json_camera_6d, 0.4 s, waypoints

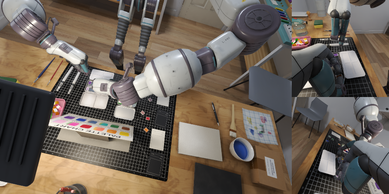R -294 -119 682, 2 54 84, 93 30 -21, 0, tips 29 54 100, 26 60 154, 8 54 93. L -191 -58 723, -5 -5 100, 100 6 5, 6, tips 24 -38 133, 27 -74 136, 9 -54 83. Base. Camera 654, 17 -46 -87
{"right": {"position": [-0.294, -0.119, 0.682], "rotation": [0.370, -0.788, 0.491, 0.929, 0.303, -0.214], "gripper": 0.000, "thumb": [0.029, 0.054, 0.100], "index": [0.026, 0.060, 0.154], "middle": [0.008, 0.054, 0.093]}, "left": {"position": [-0.191, -0.058, 0.723], "rotation": [0.057, -0.997, -0.042, 0.997, 0.055, 0.053], "gripper": 0.006, "thumb": [0.024, -0.038, 0.133], "index": [0.027, -0.074, 0.136], "middle": [0.009, -0.054, 0.083]}, "base": [0.000, 0.000, 0.000]}

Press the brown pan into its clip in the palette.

{"right": {"position": [-0.294, -0.119, 0.682], "rotation": [0.370, -0.788, 0.491, 0.929, 0.303, -0.214], "gripper": 0.000, "thumb": [0.029, 0.055, 0.100], "index": [0.026, 0.059, 0.154], "middle": [0.008, 0.054, 0.094]}, "left": {"position": [-0.190, -0.059, 0.721], "rotation": [0.058, -0.998, -0.038, 0.997, 0.056, 0.055], "gripper": 0.009, "thumb": [0.024, -0.037, 0.133], "index": [0.026, -0.079, 0.135], "middle": [0.009, -0.054, 0.092]}, "base": [0.000, 0.000, 0.000]}
